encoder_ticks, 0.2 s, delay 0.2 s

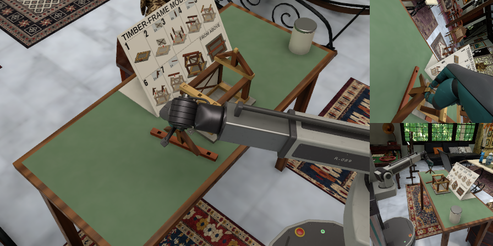R joints -20 100 146 -37 -88 31, 688 111 195, -24 -34 -91, 91 -39 -9, 0, tips 15 39 122, 16 61 122, 7 32 70, -8 28 64, -17 31 56. Torso joints 697. Base. Camera 333 817 1188, 27 -57 -78, -90 -43 0
1824,3190,146,1631,1041,2402,0,15,39,122,16,61,122,7,32,70,-8,28,64,-17,31,56,697,0,0,2048

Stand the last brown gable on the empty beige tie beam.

1867,3212,133,1665,1068,2357,0,18,53,116,18,49,119,7,32,70,-8,28,63,-17,31,57,697,0,0,2048
